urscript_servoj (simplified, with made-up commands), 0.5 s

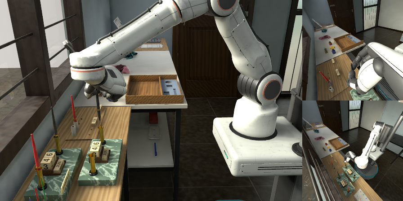R joints -20 29 89 -85 113 145, 638 -29 226, 45 -50 -74, -73 -68 3, 0, tips 25 52 154, 27 76 156, 9 64 89, -14 61 80, -31 60 72. Torso joints 478. Base. Camera 458 903 592, -2 -92 -39, -100 2 -1
servoj([-0.3522, 0.4995, 1.5574, -1.4798, 1.9801, 2.5327])
rq_move(255)
set_thumb([0.025, 0.052, 0.154])
set_index([0.027, 0.076, 0.156])
set_middle([0.009, 0.064, 0.089])
set_ring([-0.014, 0.061, 0.080])
set_little([-0.031, 0.060, 0.072])
set_torso([0.478])
set_base([0.000, 0.000, 0.0000])

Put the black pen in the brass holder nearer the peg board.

servoj([-0.3628, 0.4954, 1.5728, -1.4716, 1.9881, 2.5421])
set_thumb([0.025, 0.057, 0.152])
set_index([0.027, 0.071, 0.154])
set_ring([-0.014, 0.062, 0.079])
set_base([0.000, 0.000, 0.0001])
